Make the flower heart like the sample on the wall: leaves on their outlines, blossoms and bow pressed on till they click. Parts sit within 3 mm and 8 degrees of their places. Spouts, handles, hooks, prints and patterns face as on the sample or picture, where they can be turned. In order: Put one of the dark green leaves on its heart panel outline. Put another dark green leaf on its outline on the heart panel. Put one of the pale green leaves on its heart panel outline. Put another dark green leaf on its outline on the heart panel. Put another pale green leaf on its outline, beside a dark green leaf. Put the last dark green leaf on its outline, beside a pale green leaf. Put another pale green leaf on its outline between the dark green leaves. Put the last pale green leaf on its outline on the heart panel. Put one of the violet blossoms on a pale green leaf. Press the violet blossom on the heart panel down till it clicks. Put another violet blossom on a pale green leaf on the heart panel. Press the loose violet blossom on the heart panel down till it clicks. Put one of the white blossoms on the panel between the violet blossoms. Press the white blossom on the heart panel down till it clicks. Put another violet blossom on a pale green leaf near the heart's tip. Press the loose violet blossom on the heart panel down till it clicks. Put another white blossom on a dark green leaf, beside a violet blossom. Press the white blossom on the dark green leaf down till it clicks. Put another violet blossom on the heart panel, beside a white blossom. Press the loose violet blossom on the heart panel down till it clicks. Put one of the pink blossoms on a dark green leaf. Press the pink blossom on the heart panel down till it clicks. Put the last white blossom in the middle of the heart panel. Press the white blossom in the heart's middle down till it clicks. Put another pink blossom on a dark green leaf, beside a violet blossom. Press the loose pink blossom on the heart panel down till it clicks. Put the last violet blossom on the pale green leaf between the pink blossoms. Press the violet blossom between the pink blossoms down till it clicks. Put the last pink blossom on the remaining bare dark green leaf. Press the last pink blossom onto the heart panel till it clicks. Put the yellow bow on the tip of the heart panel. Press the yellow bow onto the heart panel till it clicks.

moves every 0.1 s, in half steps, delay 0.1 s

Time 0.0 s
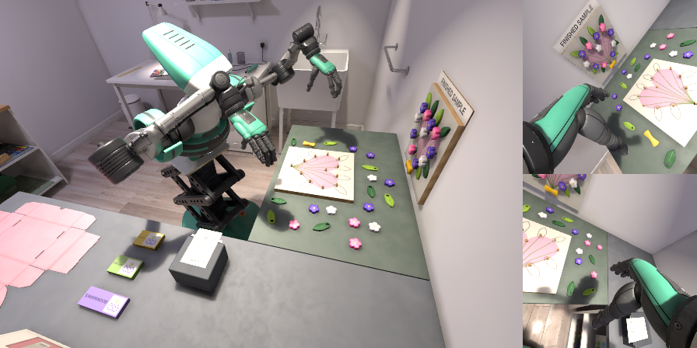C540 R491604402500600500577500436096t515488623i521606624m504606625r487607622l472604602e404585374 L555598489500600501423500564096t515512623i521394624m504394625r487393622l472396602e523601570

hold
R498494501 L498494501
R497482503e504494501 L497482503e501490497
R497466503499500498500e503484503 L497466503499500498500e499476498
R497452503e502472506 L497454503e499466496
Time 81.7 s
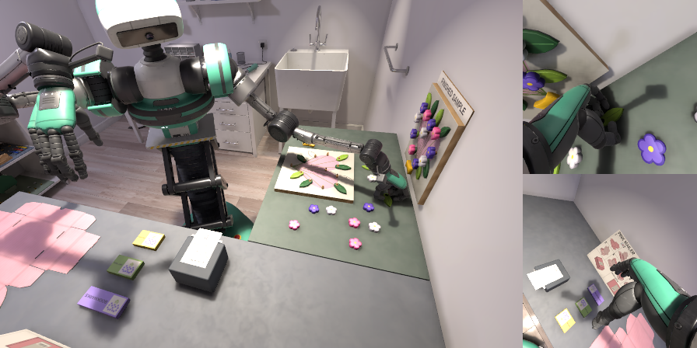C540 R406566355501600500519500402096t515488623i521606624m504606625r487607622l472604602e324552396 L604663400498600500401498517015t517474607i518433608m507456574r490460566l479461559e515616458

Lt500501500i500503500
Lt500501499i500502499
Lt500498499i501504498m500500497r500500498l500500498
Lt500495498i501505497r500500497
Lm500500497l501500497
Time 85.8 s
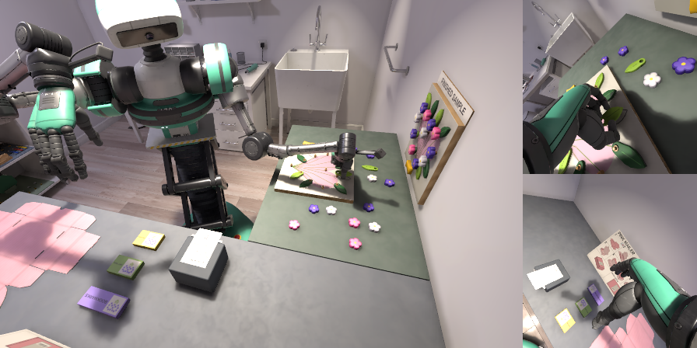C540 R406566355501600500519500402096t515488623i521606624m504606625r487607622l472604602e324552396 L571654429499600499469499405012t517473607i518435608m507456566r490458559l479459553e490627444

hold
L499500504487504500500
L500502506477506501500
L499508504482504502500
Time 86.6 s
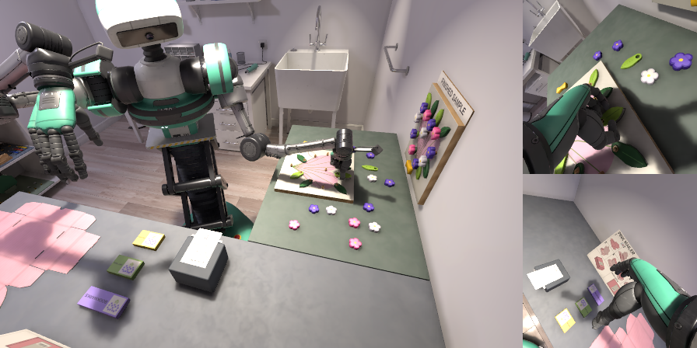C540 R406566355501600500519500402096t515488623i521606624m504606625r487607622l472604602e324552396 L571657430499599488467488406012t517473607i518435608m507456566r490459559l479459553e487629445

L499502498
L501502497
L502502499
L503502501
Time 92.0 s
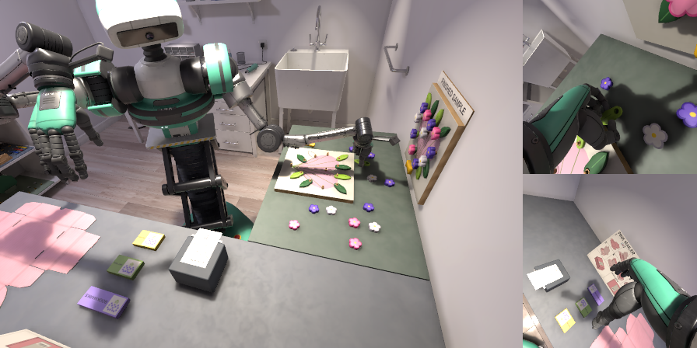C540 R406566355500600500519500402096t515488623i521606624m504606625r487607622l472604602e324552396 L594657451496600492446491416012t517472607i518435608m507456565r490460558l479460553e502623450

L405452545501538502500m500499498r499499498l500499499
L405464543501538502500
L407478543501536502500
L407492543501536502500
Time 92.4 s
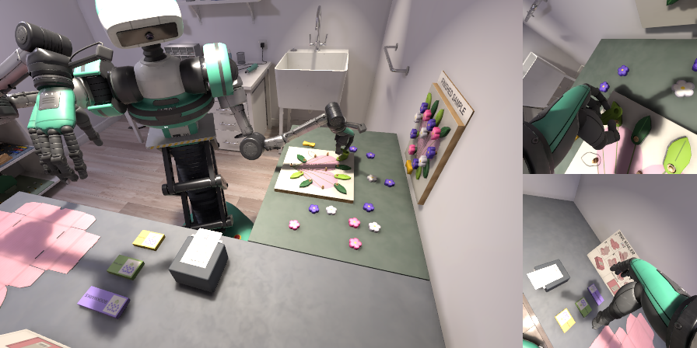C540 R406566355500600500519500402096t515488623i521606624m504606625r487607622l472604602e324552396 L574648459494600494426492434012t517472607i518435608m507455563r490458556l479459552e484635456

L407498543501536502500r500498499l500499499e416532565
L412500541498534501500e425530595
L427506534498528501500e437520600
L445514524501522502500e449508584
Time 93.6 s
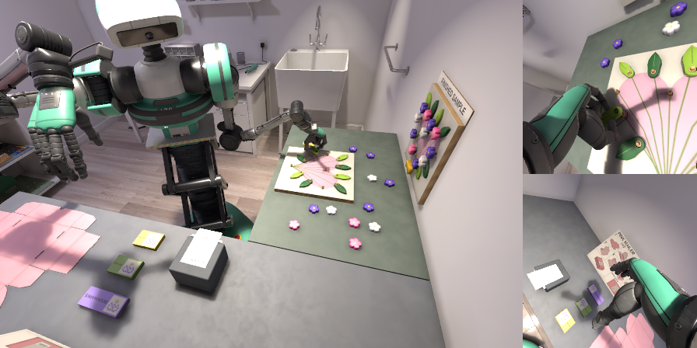C540 R406566355501600500519500402096t515488623i521606624m504606625r487607622l472604602e324552396 L549654469492600497408491462012t517472607i518435608m507455563r490457556l478458551e459642487

hold
L500500500
hold
L496498499e501498508
L493496498e501498516
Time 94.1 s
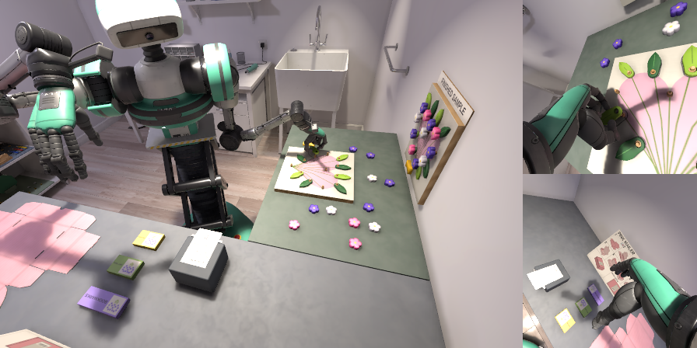C540 R406566355501600500519500402096t515488623i521606624m504606625r487607622l472604602e324552396 L549654469492600497408491462012t517472607i518435608m507455563r490457556l478458551e459642487

L495500497e502498520
L497506499e502498520
L500512500e498496521
L501516502e498496521
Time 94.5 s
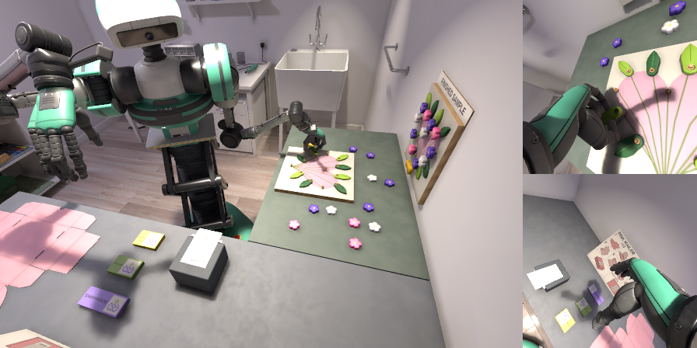C540 R406566355501600500519500402096t515488623i521606624m504606625r487607622l472604602e324552396 L548654469492600497408491462012t517472607i518435608m507455563r490457556l478458551e459642491

L501512502e501496523
L501508502e505496522
Le505496522
L498502501e504496520
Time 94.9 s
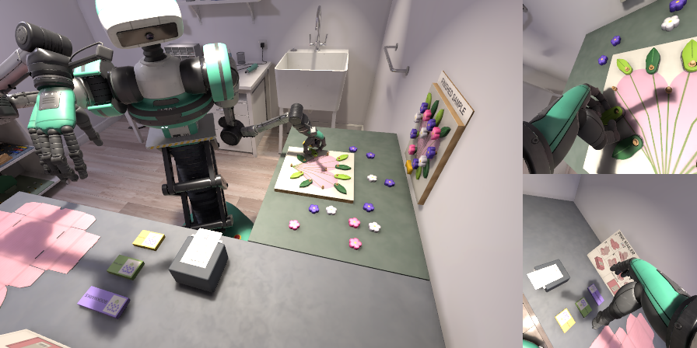C540 R406566355501600500519500402096t515488623i521606624m504606625r487607622l472604602e324552396 L549657469492600497408491462012t517472607i518435608m507455563r490457556l478458551e459641495

L499502498e506496519
L501502497e510496518
L503502501e509494520
L501504502e507494521
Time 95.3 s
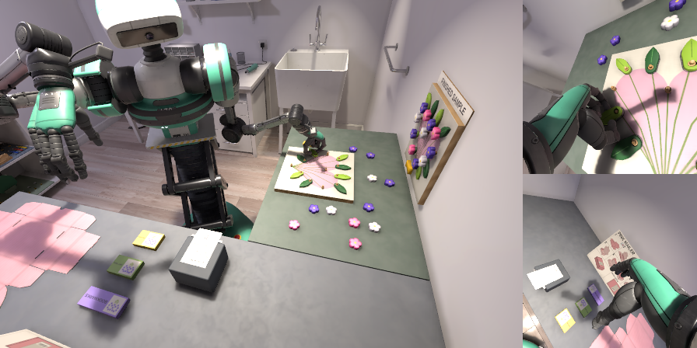C540 R406566355501600500519500402096t515488623i521606624m504606625r487607622l472604602e324552396 L548657468492600497408491462012t517472607i518435608m507455563r490457556l478458551e461640499

L499504503e505494522
L500506500e504494520
Le504496511
L500500500
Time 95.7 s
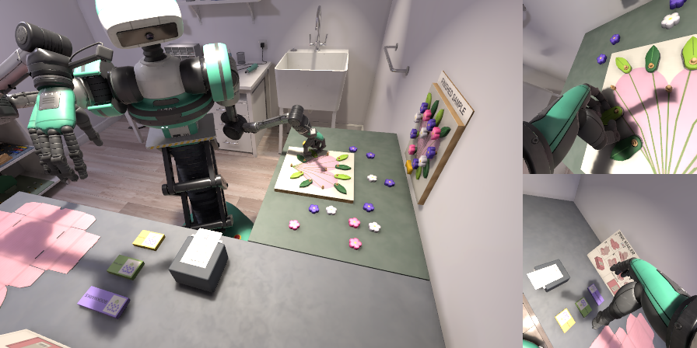C540 R406566355501600500519500402096t515488623i521606624m504606625r487607622l472604602e324552396 L549659468492600497408491462012t518472607i518435608m507455563r490457556l478458551e462639504

L501500502500498500500
hold
L500500500
Lt499497498i501506497
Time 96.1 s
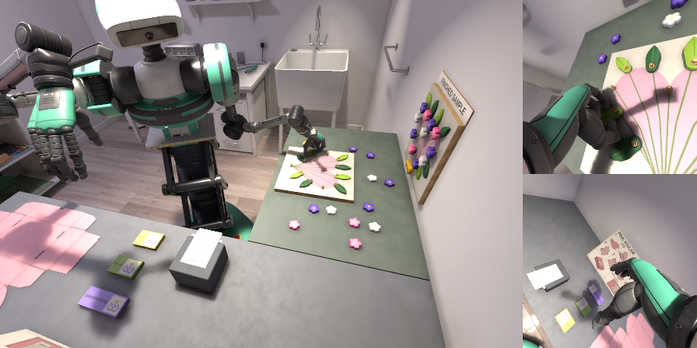C540 R406566355501600500519500402096t515488623i521606624m504606625r487607622l472604602e324552396 L549659469492600497408491461012t517472607i518435608m507455563r490457556l478458551e462639504

Lt500499499i500502499e503498510
Lt500501500i500499500
L501500502t500502500e504496513
Lt500503500i500498500
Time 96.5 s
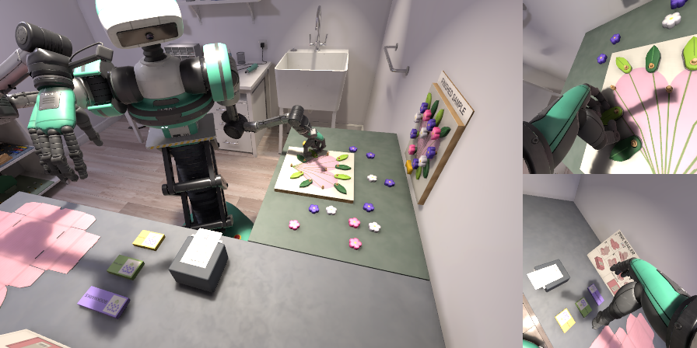C540 R406566355501600500519500402096t515488623i521606624m504606625r487607622l472604602e324552396 L549659468492600496408491461013t517473607i517435608m507455563r490457556l478458551e462638505

Lt500503500i500496500m500501502r500501502l500501501
Lm500501506r500502504l500501504
L499490498r500503505l501502506e506498506
L500480500m500500506r500502506l500500504e514496512
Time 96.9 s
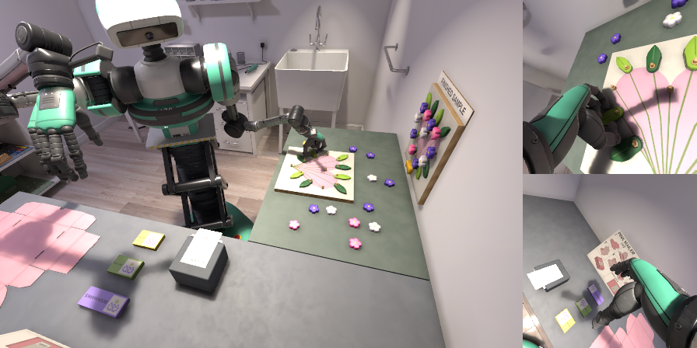C540 R406566355501600500519500402096t515488623i521606624m504606625r487607622l472604602e324552396 L549659469492600496408491461017t517476607i517431608m507456566r490458558l478459553e463638506

L500466500t500499500m500500506r500501503l500500502e522496510
L500456500r500500502l500500502
L500450500r500500502
L500454500m500500502
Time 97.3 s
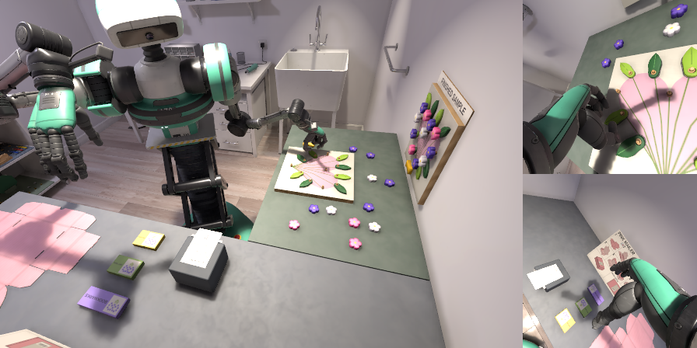C540 R406566355501600500519500402096t515488623i521606624m504606625r487607622l472604602e324552396 L548653469492600497408491461017t517475607i517431608m507456573r490460562l478460556e467637508

L500466500r500500502l501500502
L502478499r500500502
Lr500500502
Ll500501501
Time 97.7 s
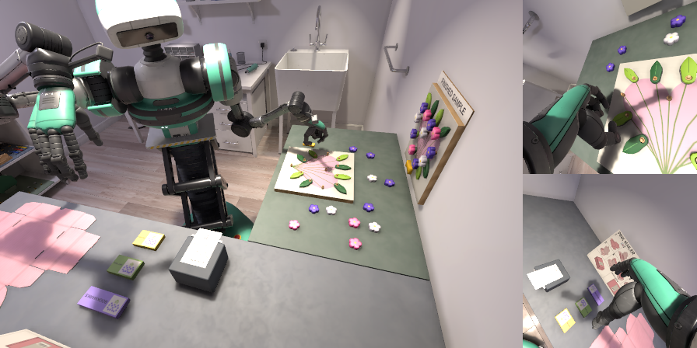C540 R406566355501600500519500402096t515488623i521606624m504606625r487607622l472604602e324552396 L549645469492600497408491461016t517475607i517431608m507456575r490460565l479460559e471637506

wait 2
Lt500501501i499499502
Lt500506508i499492510m499499511
Lt500519516i501478516m498488532
Lt500529516i505469513m499459547
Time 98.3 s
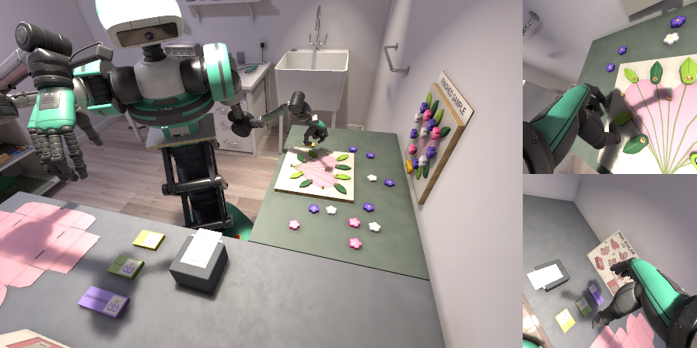C540 R406566355501600500519500402096t515488623i521606624m504606625r487607622l472604602e324552396 L549645468492600497408491461022t518478611i516426615m506457580r490460566l478461560e471637506

Lt498530509i504475507m500445540
Lt499519501i505488501m502450519
Lt498509499i504495500m501471503
Lt499504499i503497500m501488499
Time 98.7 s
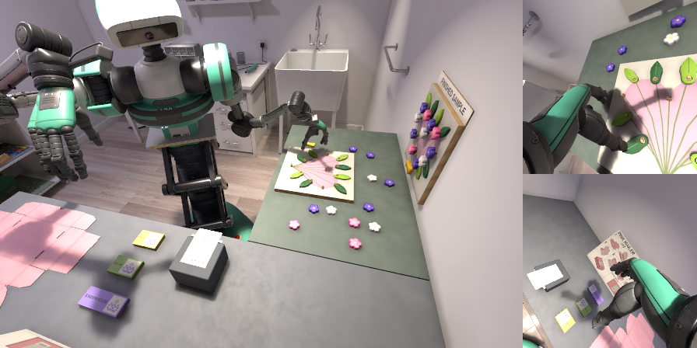C540 R406566355501600500519500402096t515488623i521606624m504606625r487607622l472604602e324552396 L549645469492600497408491461095t516509624i522397625m506401626r490460566l478461560e471637506

hold
Lm500498500
hold
L503496501500502500500t500495502i500506501m500505500
L509494503499504498500t500489502i500511501m500511500
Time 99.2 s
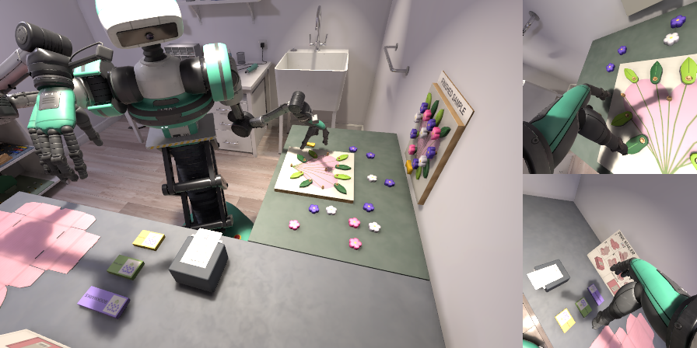C540 R406566355501600500519500402096t515488623i521606624m504606625r487607622l472604602e324552396 L549645469492600497408491461096t515512623i524396625m506394625r490460566l478461560e471637506

L527494506499512498500t500489501i500510500m500512500
L552498511499522498500t500488500m500512500
L574498516501530496500t500490500i500506499m500512500
L586500519501534496500t500489500i500510500m500512500
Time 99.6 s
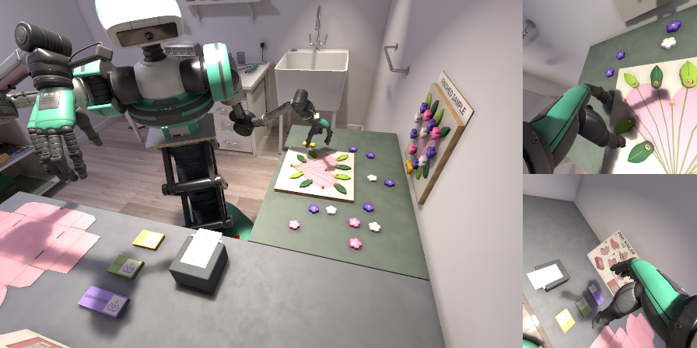C540 R406566355501600500519500402096t515488623i521606624m504606625r487607622l472604602e324552396 L554644470492600497405492469078t515500625i523408626m506406625r490460566l478461560e474637507

L590500519500536494500t500488500i500511500m500512500e547478521
L591500521498538494500t500490500i500511500m500511500
L591504521498538492500t500491500i500504500m500505500
L590516519498536492500t500498500i500505500m500504500
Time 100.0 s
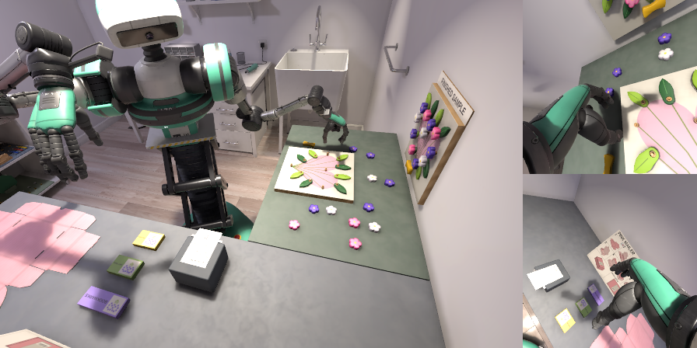C540 R406566355501600500519500402096t515488623i521606624m504606625r487607622l472604602e324552396 L572644474494600500400494495052t515487625i523419626m506421626r490460566l478461560e484632511

L586528519499534492500t500498500
L579536517498532494500m500502499
L561538514498526494500t500493499i500504499m500504499r500500498l501500498
L540534508499516496500t500499500i500501500m500499500r500499500l501500500
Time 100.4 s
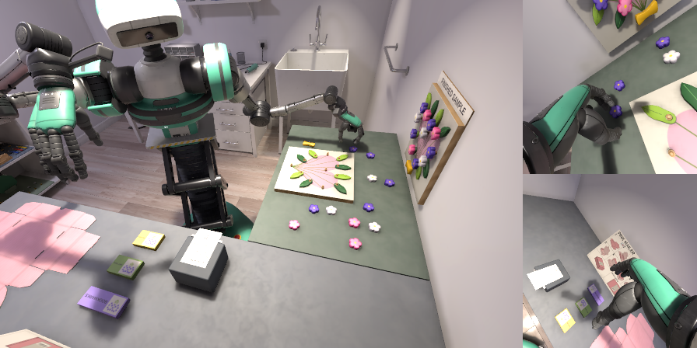C540 R406566355501600500519500402096t515488623i521606624m504606625r487607622l472604602e324552396 L590649478498600500402498519044t515483625i523424626m506425625r490460566l478461560e493628512

L521524506501508496500m500499501r500500501
L507516502499504498500r500500501l500500501
L500510500
L499506498
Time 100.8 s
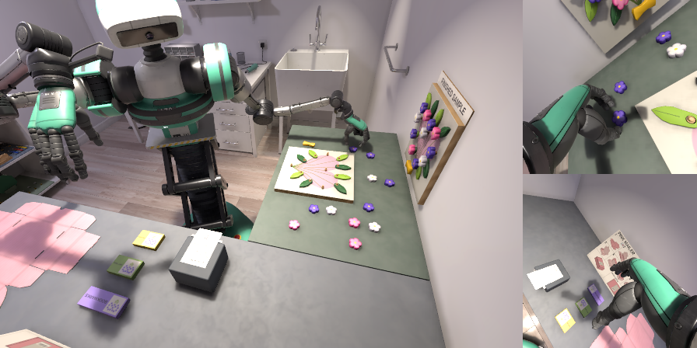C540 R406566355501600500519500402096t515488623i521606624m504606625r487607622l472604602e324552396 L596655479500600500404500528042t515482625i523425626m506425626r490460566l479461560e495627512

hold
hold
hold
L499502496
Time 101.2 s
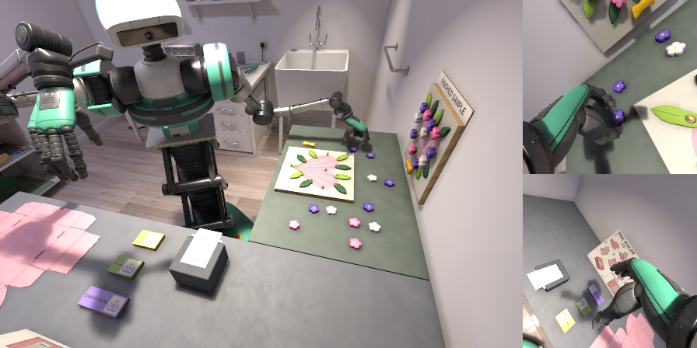C540 R406566355501600500519500402096t515488623i521606624m504606625r487607622l472604602e324552396 L596656479499600500404500528042t515482625i523425626m506425626r490460566l479461560e495627512

L498508494
L498512494
L499514498t500496500i500504500m500504500
L500514500t500494500i500506500m500506500
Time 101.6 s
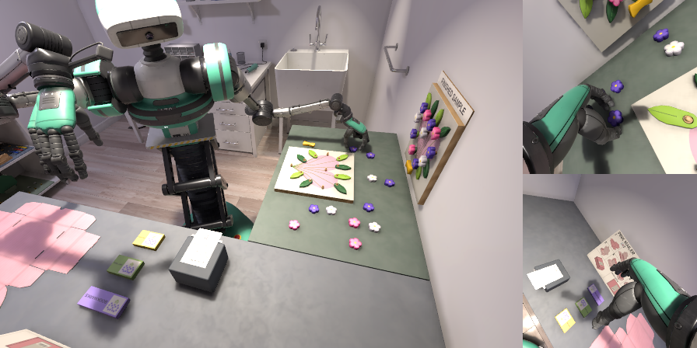C540 R406566355501600500519500402096t515488623i521606624m504606625r487607622l472604602e324552396 L596657478500600500404500528042t515482625i523425626m506425626r490460566l479461560e495627512

L500514500t500494500i500506500
L500508500t500494500i500506500m500506500
Lt500495500i500506500m500506500
Lt500500499i500501500m500503500
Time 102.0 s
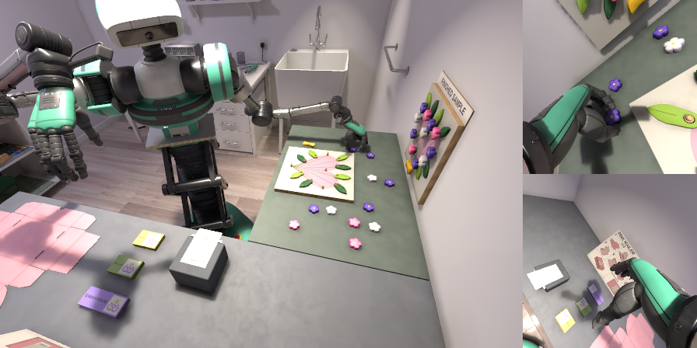C540 R406566355501600500519500402096t515488623i521606624m504606625r487607622l472604602e324552396 L596660478500600500404500528031t515477625i524431626m506430626r490460566l479461560e494628511

Lt500493499i500503499m500502499r500500499
Lt501487497i499505498m500504498r500500497l500500498
Lt501483496i499507498m500506497l501500497
Li499508498r500500497
Lt501484496i499509498m500507497r500500497l501499497
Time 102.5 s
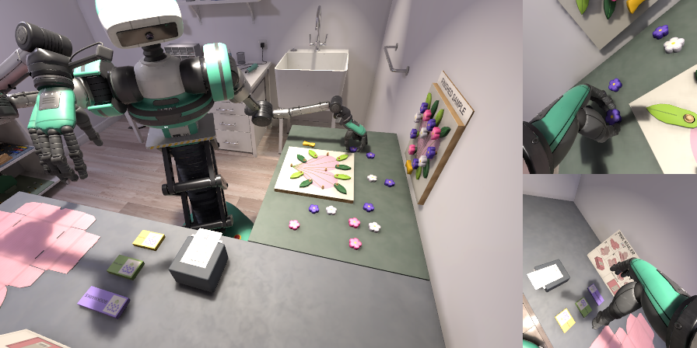C540 R406566355501600500519500402096t515488623i521606624m504606625r487607622l472604602e324552396 L596660478500600500404500528029t515475625i524432626m506432626r490460564l479461558e494628511

Lr500500497
L500492500r500500497l500500498
L497482497500502500500r500500497l500500498
L485468486499510498500
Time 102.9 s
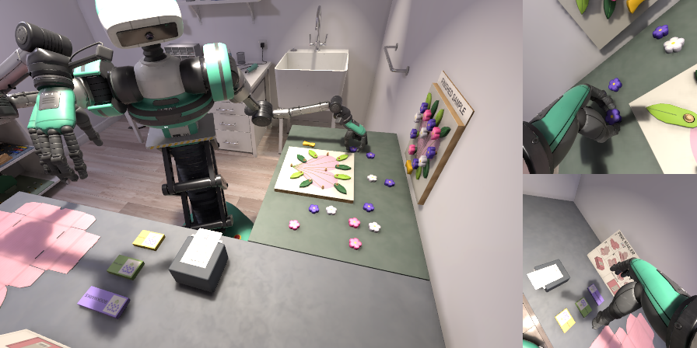C540 R406566355501600500519500402096t515488623i521606624m504606625r487607622l472604602e324552396 L596660478500600500404500528028t515475624i524432626m506432625r490460561l479460555e494628511

L472458473499520498500m500507498r500499497l500499498
L457450459500528500500
L446448450500534500500
L441456446500538500500r499499499l500499498
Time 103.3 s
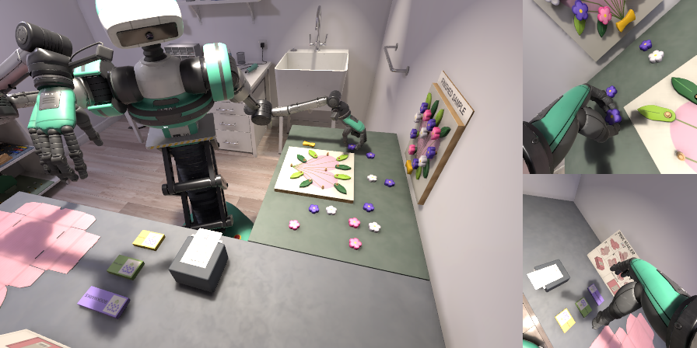C540 R406566355500600500519500402096t515488623i521606624m504606625r487607622l472604602e324552396 L591652473500600500408500539028t515475624i524432626m506432625r490459558l479460553e493627513

L442470443500538500500
L446490448501536502500
L452504455499532503500r500498499
L467514469498522501500
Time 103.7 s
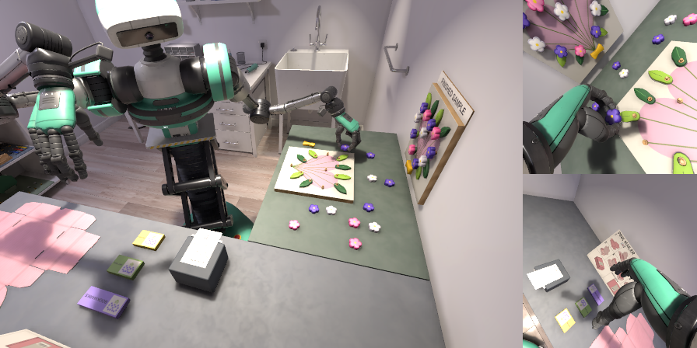C540 R406566355500600500519500402096t515488623i521606624m504606625r487607622l472604602e324552396 L579645461501600501421500562028t515475624i524432626m506432625r490459557l478459551e492627515

L481518481498514501500
L491516492
L497512497
L500506500
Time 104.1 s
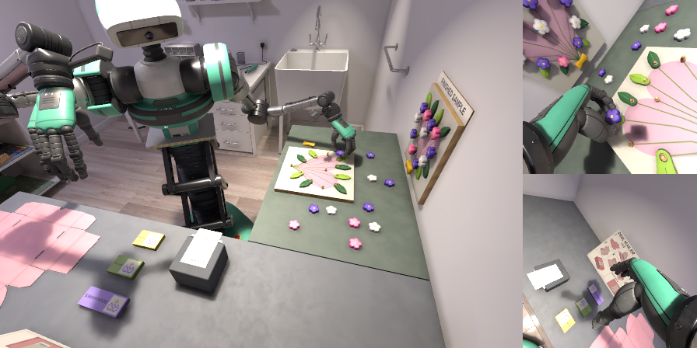C540 R406566355501600500519500402096t515488623i521606624m504606625r487607622l472604602e324552396 L574649457500600500429500571028t515475624i524432626m506432625r490457556l478459551e490628515

hold
L500500500
hold
L500500500
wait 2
L500504500500502500500
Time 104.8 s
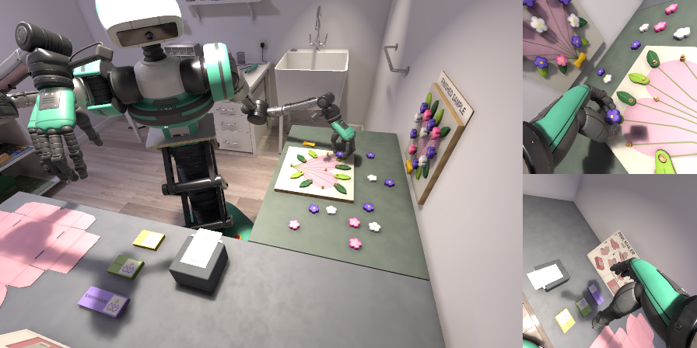C540 R406566355501600500519500402096t515488623i521606624m504606625r487607622l472604602e324552396 L574650457500600500429500571028t515475624i524432626m506432625r490457556l478459551e489628515

L500508500500506500500
L500510500
L500512500t502485496
L500512500
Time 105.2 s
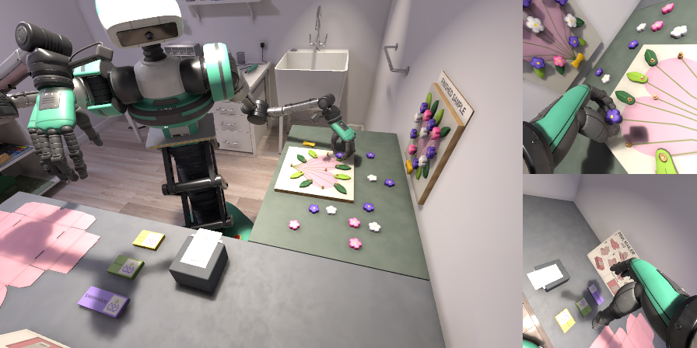C540 R406566355501600500519500402096t515488623i521606624m504606625r487607622l472604602e324552396 L574651456500600500431500572028t515475624i524432626m506432625r490457556l478459551e489628515

L500508500
L500504500
hold
hold
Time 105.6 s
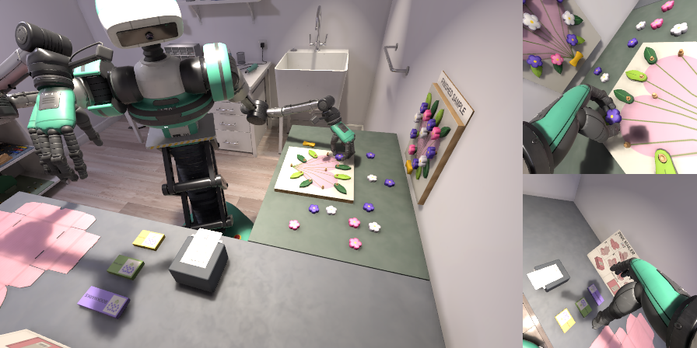C540 R406566355501600500519500402096t515488623i521606624m504606625r487607622l472604602e324552396 L574653456500600500431500572028t516475624i524432626m506432625r490457556l478459551e489628515

hold
Lt501492498i499505499m500504499
L500502500t499500500i500501500m500501500
Lt500501500i500499500m500499500
Lt500501500i500498500m500498500
Lt500501500i500497500m500497500
